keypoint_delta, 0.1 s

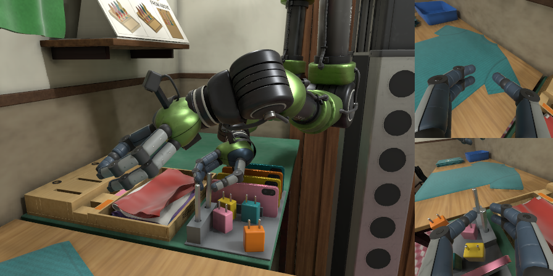R 0 257 623, -55 33 -77, -82 0 58, 22, tips 0 -21 145, 12 19 146, -12 19 146. L -133 150 413, -78 50 -39, -45 0 89, 30, tips 0 24 146, 12 -23 147, -12 -23 147. Base. Camera 350, 0 25 97, 100 1 0

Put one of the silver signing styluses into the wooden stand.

R498507508513486490503486491t500500500i500499500m500500500 L500500500498500504502500496t500499500i500501500m500501500 B500500500
